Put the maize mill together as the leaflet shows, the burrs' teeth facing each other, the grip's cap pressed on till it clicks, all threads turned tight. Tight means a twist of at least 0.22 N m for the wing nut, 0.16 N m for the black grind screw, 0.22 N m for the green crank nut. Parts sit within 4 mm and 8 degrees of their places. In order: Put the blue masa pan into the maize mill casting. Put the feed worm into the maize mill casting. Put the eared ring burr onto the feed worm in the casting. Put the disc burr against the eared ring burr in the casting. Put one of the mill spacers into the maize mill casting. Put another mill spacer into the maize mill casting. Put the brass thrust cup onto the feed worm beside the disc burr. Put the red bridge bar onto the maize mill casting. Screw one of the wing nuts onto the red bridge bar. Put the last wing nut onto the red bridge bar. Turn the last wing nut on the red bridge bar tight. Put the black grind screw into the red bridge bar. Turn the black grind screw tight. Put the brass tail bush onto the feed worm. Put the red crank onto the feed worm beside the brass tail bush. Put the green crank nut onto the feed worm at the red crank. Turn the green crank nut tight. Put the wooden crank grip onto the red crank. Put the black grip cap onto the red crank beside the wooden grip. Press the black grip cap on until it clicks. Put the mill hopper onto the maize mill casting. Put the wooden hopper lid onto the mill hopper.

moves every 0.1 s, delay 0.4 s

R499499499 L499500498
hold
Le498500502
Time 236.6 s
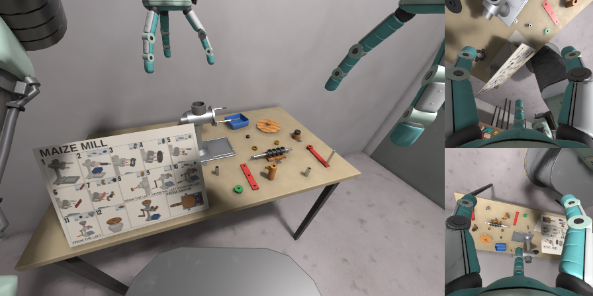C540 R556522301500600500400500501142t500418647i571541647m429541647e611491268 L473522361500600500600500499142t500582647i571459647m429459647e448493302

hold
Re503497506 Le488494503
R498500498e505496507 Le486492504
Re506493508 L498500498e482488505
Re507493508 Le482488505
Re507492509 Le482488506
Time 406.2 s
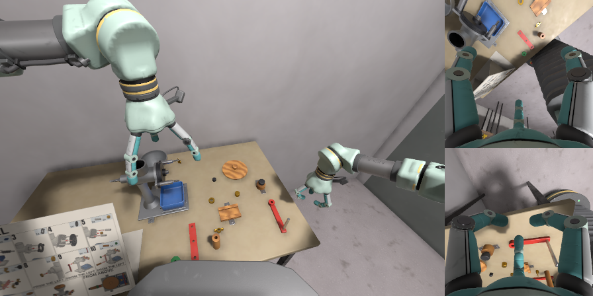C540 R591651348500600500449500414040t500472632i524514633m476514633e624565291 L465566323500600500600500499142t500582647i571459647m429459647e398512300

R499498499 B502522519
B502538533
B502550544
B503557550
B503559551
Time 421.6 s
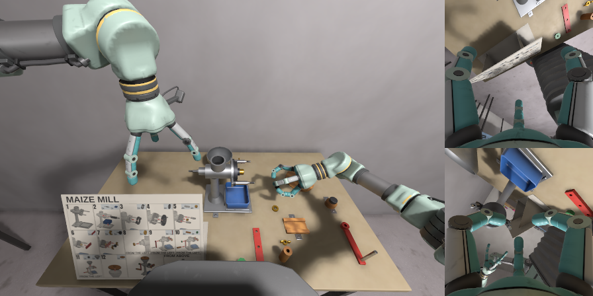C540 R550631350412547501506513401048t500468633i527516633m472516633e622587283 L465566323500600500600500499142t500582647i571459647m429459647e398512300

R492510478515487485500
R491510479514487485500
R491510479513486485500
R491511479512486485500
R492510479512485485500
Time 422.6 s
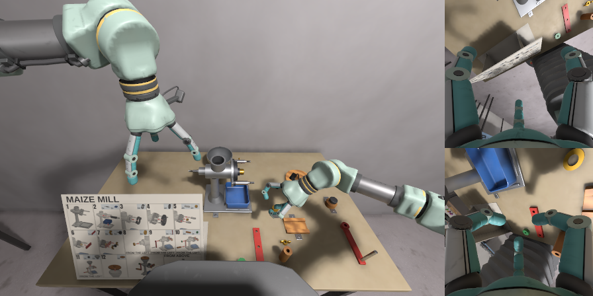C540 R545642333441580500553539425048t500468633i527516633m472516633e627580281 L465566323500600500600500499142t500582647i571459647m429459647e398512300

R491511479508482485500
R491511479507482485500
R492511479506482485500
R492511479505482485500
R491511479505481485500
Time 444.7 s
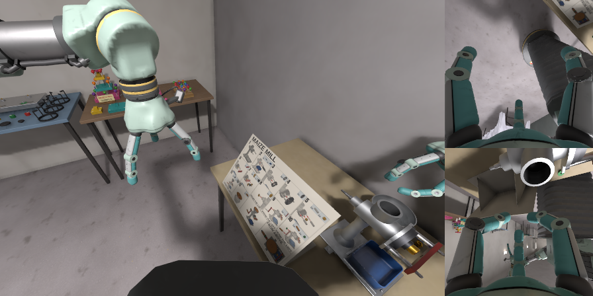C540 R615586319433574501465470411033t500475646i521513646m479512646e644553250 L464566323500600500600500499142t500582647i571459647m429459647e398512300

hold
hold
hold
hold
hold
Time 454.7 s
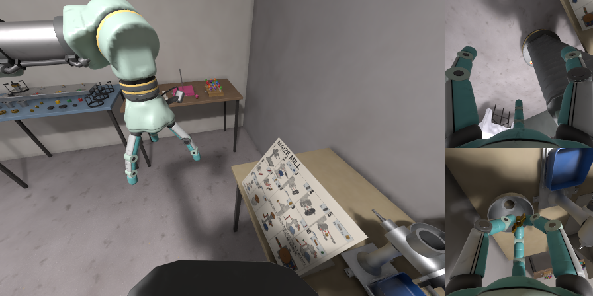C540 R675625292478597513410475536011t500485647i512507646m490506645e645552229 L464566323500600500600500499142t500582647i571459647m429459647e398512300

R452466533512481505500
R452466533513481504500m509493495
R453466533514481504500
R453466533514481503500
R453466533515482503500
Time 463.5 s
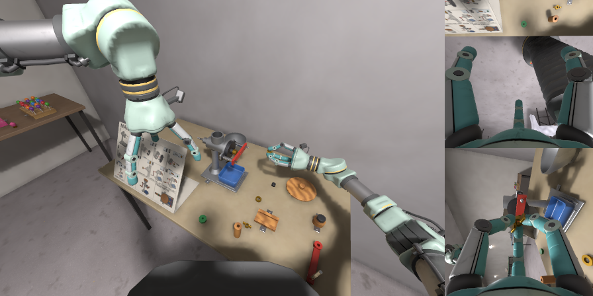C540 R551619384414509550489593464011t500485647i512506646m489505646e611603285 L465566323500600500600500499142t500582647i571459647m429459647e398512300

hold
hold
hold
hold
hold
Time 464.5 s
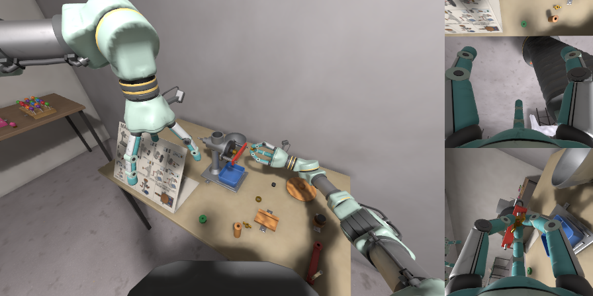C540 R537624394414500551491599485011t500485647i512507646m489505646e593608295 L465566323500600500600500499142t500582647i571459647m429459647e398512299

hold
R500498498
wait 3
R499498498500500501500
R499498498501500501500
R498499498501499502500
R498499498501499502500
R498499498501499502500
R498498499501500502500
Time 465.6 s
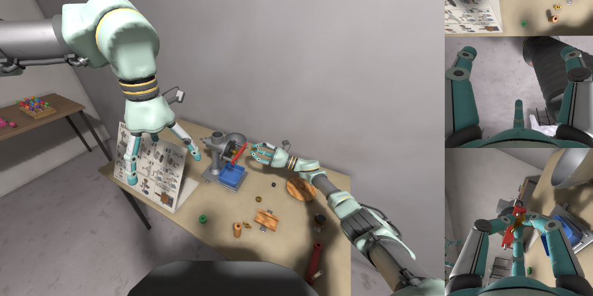C540 R537624394414500551491598485011t500485647i512507646m489505646e593608295 L465566323500600500600500499142t500582647i571459647m429459647e398512299

R498498499501500502500
R498499498501500502500
R499499498502500502500
R499499498
R499498498501500502500
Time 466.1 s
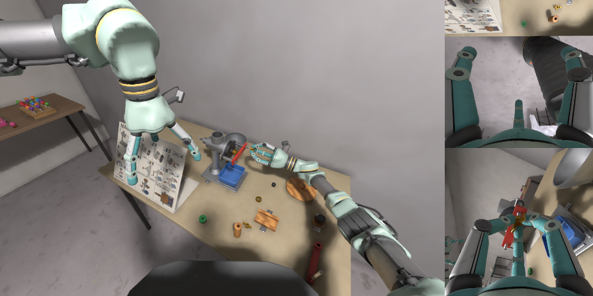C540 R537624394413497550488598487011t500485647i512506646m489505646e591608296 L465566323500600500600500499142t500582647i571459647m429459647e398512299

R498498498501500502500
R498499498501499502500
R498499498
R498498498501500502500
R497498499
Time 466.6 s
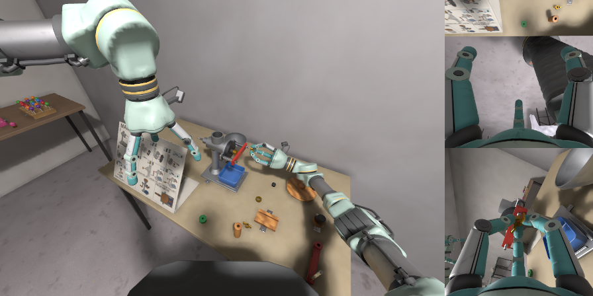C540 R536624394414493550486598488011t500485647i512507646m489505646e590609296 L465566323500600500600500499142t500582647i571459647m429459647e399512299

R496498500501500501500
R495498501
R494498501
R493498501
R493498501
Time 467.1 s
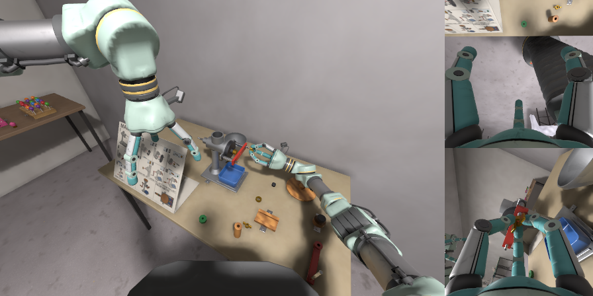C540 R536624394414490549483598489011t500485647i512507646m489505646e588609297 L465566323500600500600500499142t500582647i571459647m429459647e399512299

R493498502
R493498501
R494498501
hold
hold
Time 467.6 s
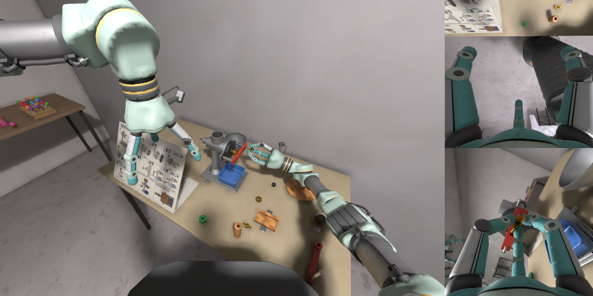C540 R533624395413490549483598490011t500485647i512506646m489505646e585608299 L465566323500600500600500499142t500582647i571459647m429459647e398512299

hold
hold
R499497498493499504500
R499497498484498509500
R499497498468496518500
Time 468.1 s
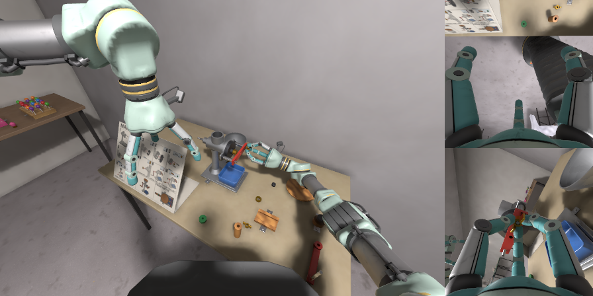C540 R532624397413490549483598490011t500484647i511506645m489505646e583608300 L465566323500600500600500499142t500582647i571459647m429459647e398512300

R499496498455495526500
R499496498445494531500
R499496498442494533500i489486491
R499496499441493534500
R499496499441493534500
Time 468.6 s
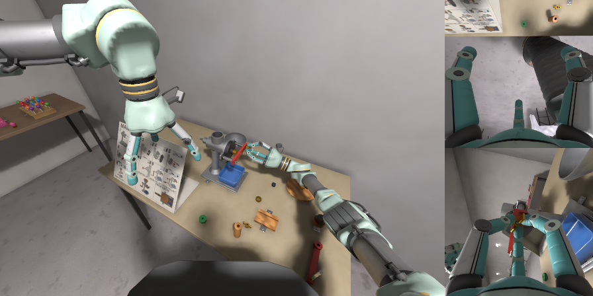C540 R532624396413490549472590468011t500484647i511506645m489505646e584607300 L465566323500600500600500499142t500582647i571459647m429459647e398512300

R499496500441493534500
R499497500444493532500
R499497500460495522500
R499498499478497512500
R499498499
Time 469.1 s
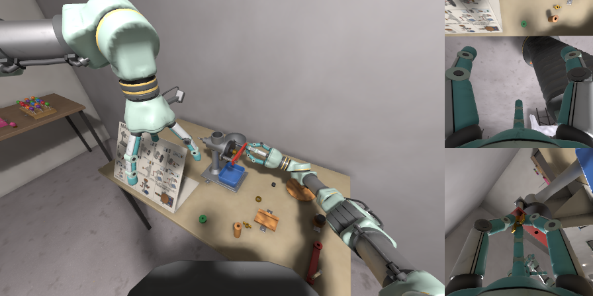C540 R532623397414490549450516415011t500485647i512506645m489506647e585606300 L465566323500600500600500499142t500582647i571459647m429459647e398512300

hold
hold
R499498498498501495500t501513494i490491494m504494497
R498498497496501490500t500504498i497496498m501498499e520492496
R498498496496501490500t500499500i501500500m499500500
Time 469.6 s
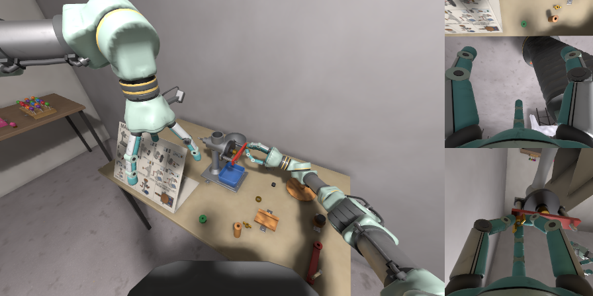C540 R532623397413490549457466417011t500485646i512507645m490506647e586605301 L465566323500600500600500499142t500582647i571459647m429459647e398512300

R497499495498501494500t500498500i502500500m498501500
R497500494t500497500i503501500m497502500
R496501493t500497500i504502500m496503500
R496500493t500489499i511506501m488507500
R496501492t500489499i509505501
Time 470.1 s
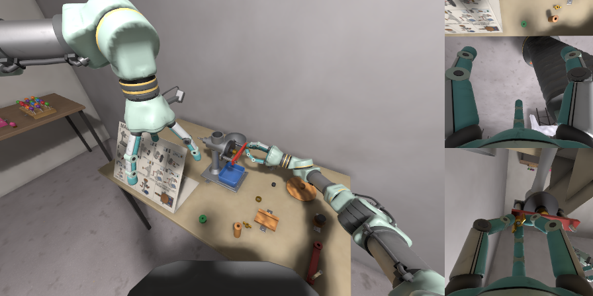C540 R532623396413499550453466418014t500483647i513508646m488507647e592603300 L465566323500600500600500499142t500582647i571459647m429459647e398512300

R496502491t500490499m492505500
R495503489t500498500i503502500
R493501486t500502500
R491499483
R491492483498500501500
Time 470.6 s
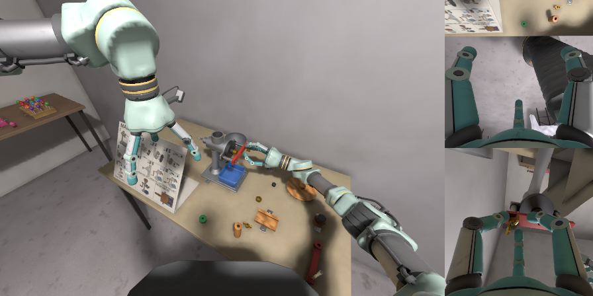C540 R530624394414500551452467419037t500471646i522513647m478513647e594604297 L465566323500600500600500499142t500582647i571459647m429459647e399512299

R491485485495499503500t500503500
R494479490494499504500
R498475497493500505500t500505499
R503474505494500504500t500505499
R507478511493500504500t500503499
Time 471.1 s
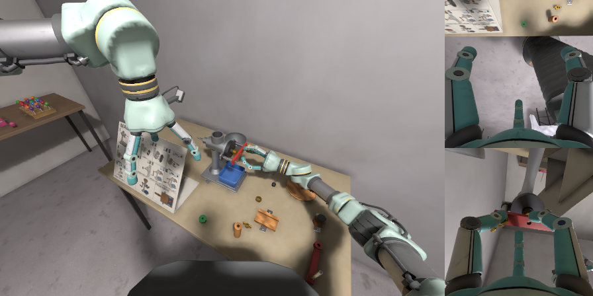C540 R527624389414500551452466419042t500468647i524514646m476514647e597606293 L465566323500600500600500499142t500582647i571459647m429459647e398512299

R510486516494500504500
R511496519493500504500
R510505518493500504500t500497501
R507512514493500504500t500496501
R504517506493500503500t500495502
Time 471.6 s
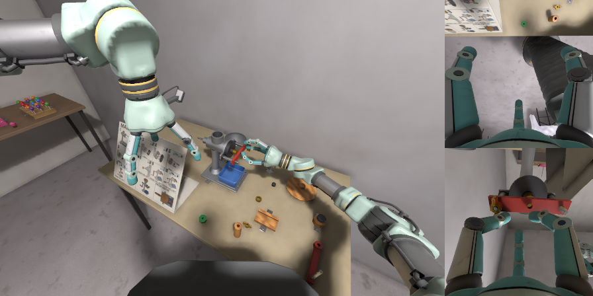C540 R528616390414500550455454423037t500476646i524514646m476514647e602602294 L465566323500600500600500499142t500582647i571459647m429459647e399512300

R500519499493500504500t500494502
R496516491493500504500t500495501
R492512486493500504500t500496501
R490504482493500504500
R490495481493500504500
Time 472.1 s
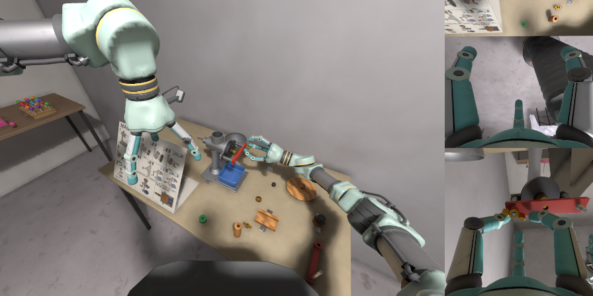C540 R531619396414500550458444428038t500474646i524514646m476514647e597600299 L465566323500600500600500499142t500582647i571459647m429459647e399512299

R491487484493500504500t500502499
R494480489493500504500t500504499
R497477496493500504500t500505498
R502476502493500504500t500507498
R506478510493500505500t500507498
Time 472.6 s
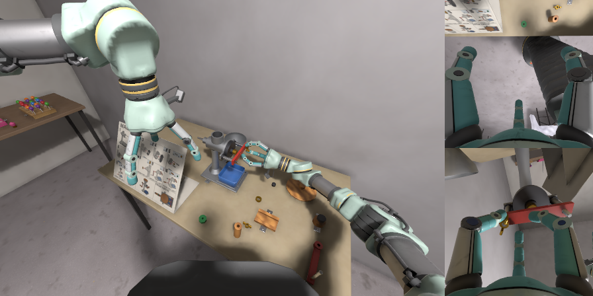C540 R528622390414500551462435435043t500467648i524514646m476514647e598603295 L465566323500600500600500499142t500582647i571459647m429459647e398512299

R510482516494500505500
R512492519494500504500t500503499
R512501519494500503500
R510510516493500503500t500498501
R506516510493500504500t500496502
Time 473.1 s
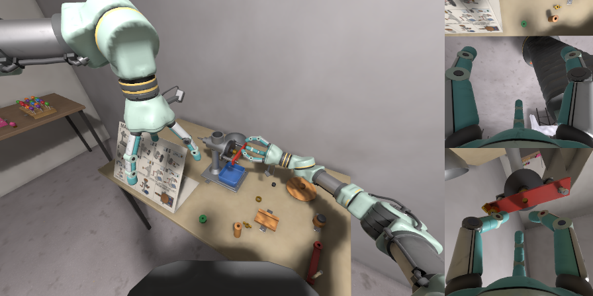C540 R528615390414500550466425443039t500474646i524514646m476514647e603600295 L465566323500600500600500499142t500582647i571459647m429459647e399512300

R502519503493501504500t500494502
R497518495493500504500t500493502
R493514488493500504500
R490508483493500504500t500495501
R490499481493500504500t500497501
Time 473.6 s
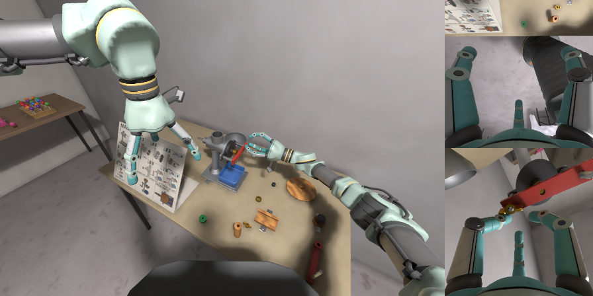C540 R532617397413500550471418450037t500477645i524514646m476514647e598597300 L465566323500600500600500499142t500582647i571459647m429459647e399512300

R491490483493500504500
R494483488493500504500t500502500
R496479493493500504500
R501477501493500505500t500505499
R504478507493500505500t500506499
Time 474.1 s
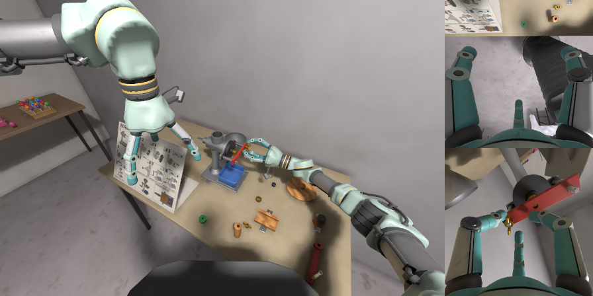C540 R530621392414500551476412459043t500468648i524514646m476514647e598600297 L465566322500600500600500499142t500582647i571459647m429459647e398512299

R509482514493500505500t500507498
R512489519493500504500t500506498
R512500520494500503500
R511508518494500503500
R507516512494500503500t500498501
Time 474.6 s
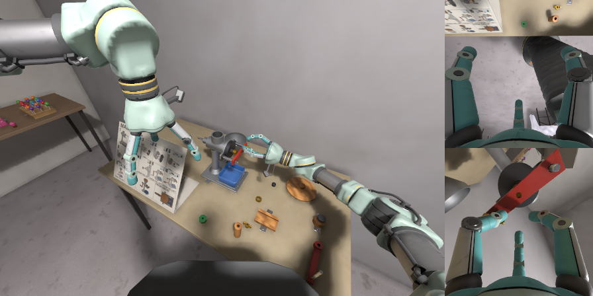C540 R529614392414500550482406470041t500469648i524514646m476514647e603597297 L465566323500600500600500499142t500582647i571459647m429459647e399512299

R504519505493501504500
R499519497493501504500t500495502
R495517490493500504500t500494502
R491510485493500504500t500493502
R489503481493500504500
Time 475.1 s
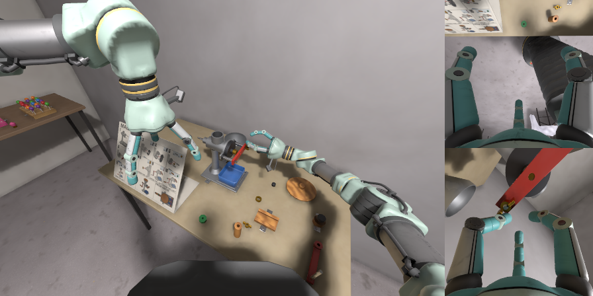C540 R533615399413500550488403479036t500477645i524514646m476514647e597594302 L465566323500600500600500499142t500582647i571459647m429459647e398512300

R490494482493500504500t500496501
R492487485493500504500
R495481491493500504500
R499478498493500504500t500503499
R503479506493500505500t500505499
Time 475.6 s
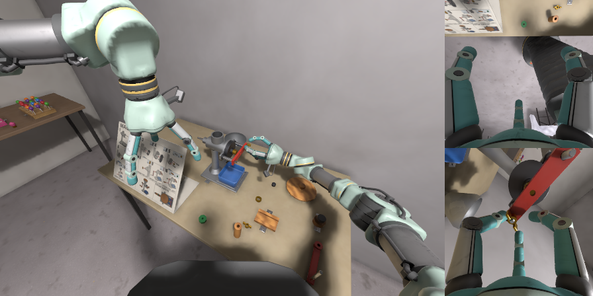C540 R531620395414500551494401489041t500470647i524514646m476514647e597597300 L465566322500600500600500499142t500582647i571459647m429459647e398512299

R507482512493500504500t500506498
R510489516495500503500t500507498
R512496518t500506498
R510504515t500505499
R507507510
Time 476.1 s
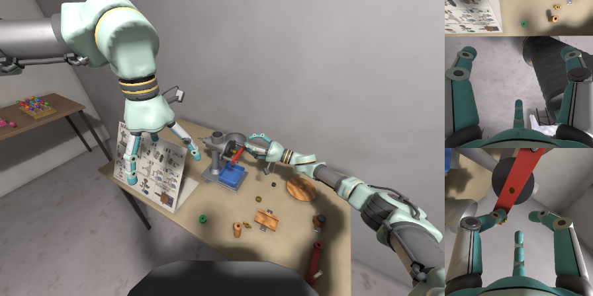C540 R530614394414500550500400500043t500467648i524514646m476514647e602594299 L465566323500600500600500499142t500582647i571459647m429459647e398512299

hold
R501503501t500497501
Rt500496501
Rt500495501
Rt500494502
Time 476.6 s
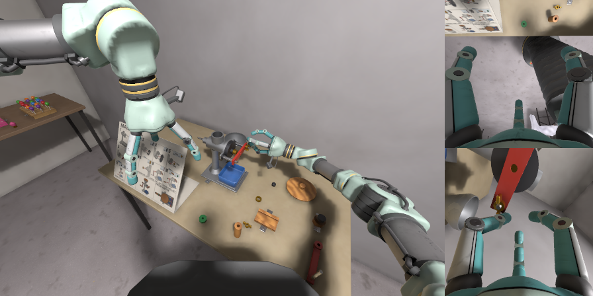C540 R534613400414500550502400504037t500477645i524514646m476514647e597591303 L465566323500600500600500499142t500582647i571459647m429459647e399512300

hold
Rt500494502
R500501498t500494502
R501505499t500494501
R502509499
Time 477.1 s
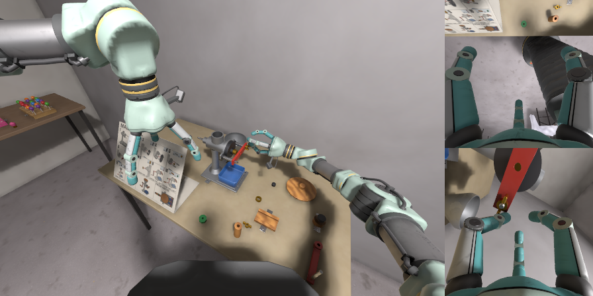C540 R534614401414500551502400503038t500475646i524514646m476514647e596592304 L465566323500600500600500499142t500582647i571459647m429459647e399512300

R501512498t500495501
R499513496t500495501
R496513493
R494511490t500494501
R492509488t500493502
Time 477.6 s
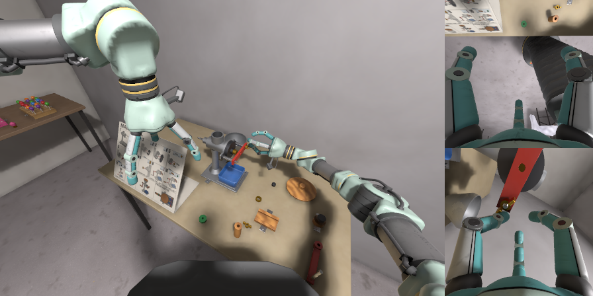C540 R535615401414500551502400503039t500473646i524514646m476514647e596592304 L465566323500600500600500499142t500582647i571459647m429459647e399512300

R492508486
R491506486t500491503
R491505486t500490503
R492504487t500489503
hold
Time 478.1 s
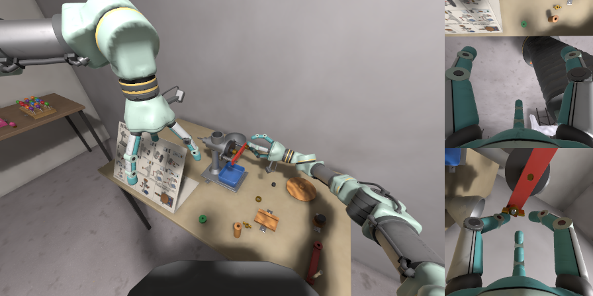C540 R534619399414500551502400502038t500475645i524514646m476514647e595595303 L465566323500600500600500499142t500582647i571459647m429459647e398512299

Rt500489502
Rt500489502
Rt500488502
hold
hold
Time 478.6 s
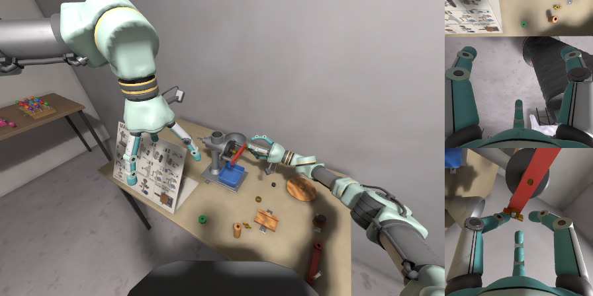C540 R534619397415499552501400501038t500474646i524514646m476514647e597596300 L465566322500600500600500499142t500582647i571459647m429459647e398511298

R494504493t500488502
R496503497
R498503500
R500500502
R502500501t500494501
R507498500t500503499
R513499495t500509499
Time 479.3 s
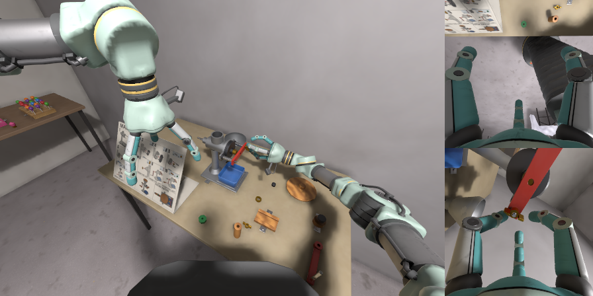C540 R534620398414500552501400502042t500469647i524514646m476514647e596596301 L465566322500600500600500499142t500582647i571459647m429459647e398511299

R518498490t500509498
R520498487
R518498487t500503499
R512498490
hold
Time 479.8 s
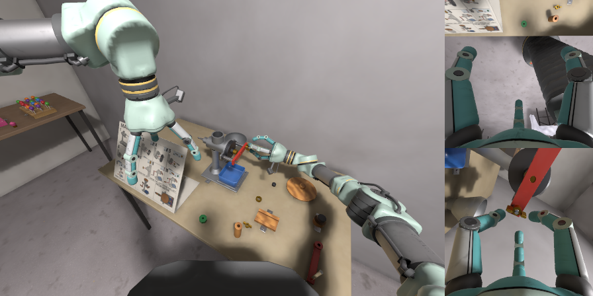C540 R537620398414500551501400503043t500467648i524514646m476514647e595595303 L465566323500600500600500499142t500582647i571459647m429459647e399512299

hold
hold
hold
hold
hold
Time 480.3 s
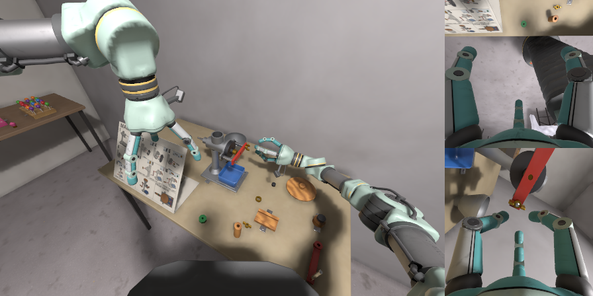C540 R542620395414500551502400503040t500472646i524514646m476514647e601595299 L465566323500600500600500499142t500582647i571459647m429459647e398512300

hold
R499498498
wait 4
R499498498e493505501
Re491511499
Re489515498
Re488516498
Re487516498
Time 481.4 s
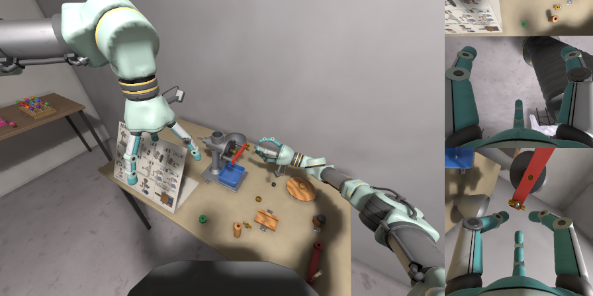C540 R542620395414500551502400503040t500472646i524514646m476514647e601595299 L465566323500600500600500499142t500582647i571459647m429459647e398512299

Re486515498
Re485515499
Re485514500
Re484513500
Re483512501
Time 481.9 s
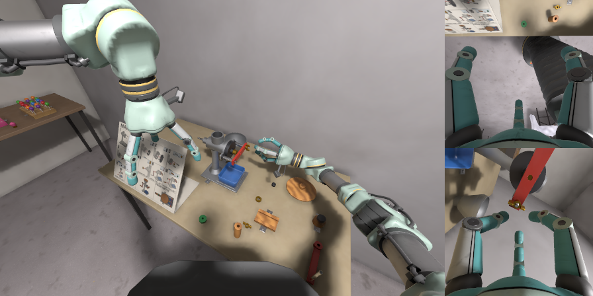C540 R542620395414500551502400503040t500472646i524514646m476514647e599601297 L465566323500600500600500499142t500582647i571459647m429459647e398512299

Re482512501
Re481511502
Re480510503
Re482507504
hold
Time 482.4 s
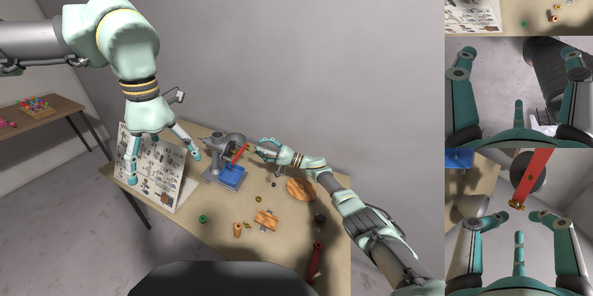C540 R542621395414500551502400503040t500472646i524514646m476514647e594607295 L465566323500600500600500499142t500582647i571459647m429459647e398512300

hold
hold
hold
R499499493501500496500t500503500i498499500m502498500
R497502488503500491500t500504499i495497498m506496498
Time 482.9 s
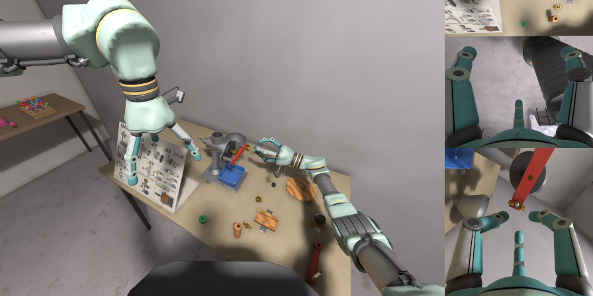C540 R542621395414500550502400503040t500472646i524514646m476514647e587612295 L465566323500600500600500499142t500582647i571459647m429459647e399512300

R496505482504499485500t500502500i498499500m502498500
R495507477505498481500t500505498i493496497m507496497
R494507475506497478500t500499501i502501501m499500501
R493509474506497477500t500504499i495497498m506497498
R493509474506496478500t500498502i503502502m497502502
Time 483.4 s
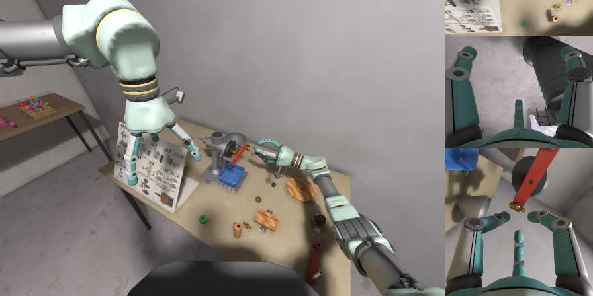C540 R542622393414505551496400502034t500475646i521512646m479512646e588613293 L465566323500600500600500499142t500582647i571459647m429459647e399512299

R493509474506495478500t500499501i502501501m497502501e518498488
R493509474506494478500
R493509474505494478500t500499500
R494508475505493478500
R493508475505492478500
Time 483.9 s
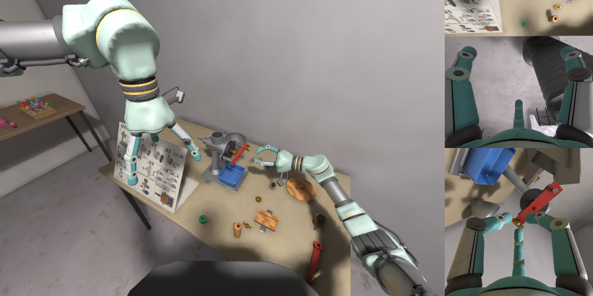C540 R539626383417528548465407493029t500476646i519511645m481511646e597615285 L465566323500600500600500499142t500582647i571459647m429459647e398512300

R493508475504491478500
R492509475504491479500
R493509475503490479500
R492509475503489479500
R493509474502489479500
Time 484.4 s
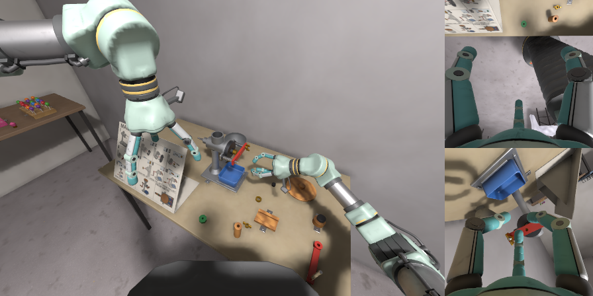C540 R537631372425550544438424481034t500475647i521512646m478513647e605612281 L465566323500600500600500499142t500582647i571459647m429459647e398512300

R492509475502488480500
R493510475502488480500
R493510475501487481500
R492509475501487481500
R492509475500486481500
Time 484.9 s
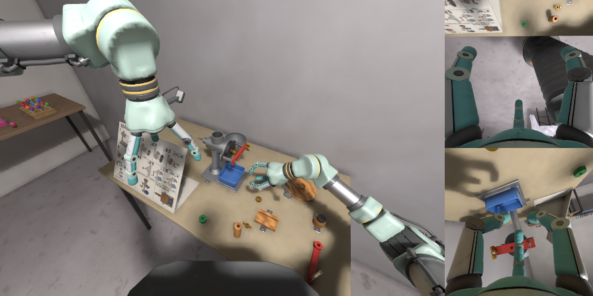C540 R534636362438570536422447468034t500475647i521512646m478513647e610606283 L465566323500600500600500499142t500582647i571459647m429459647e398512300

R492509475499486481500
R492510475498485481500
R492510475498485482500
R492510475498485482500
R493510475497485483500
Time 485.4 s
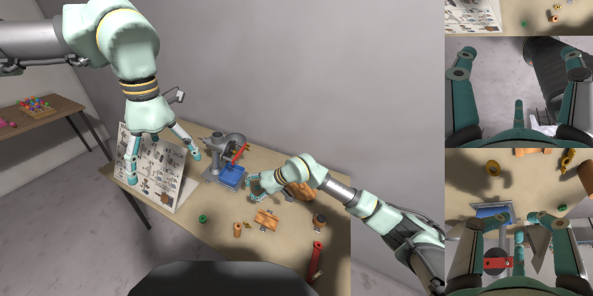C540 R532642351454584527418470451034t500475647i521512646m478513647e611600288 L465566323500600500600500499142t500582647i571459647m429459647e398512300

R493510475496484483500
R493510475495484484500
R492510475495483484500
R492510476494483484500
R492510476494484485500
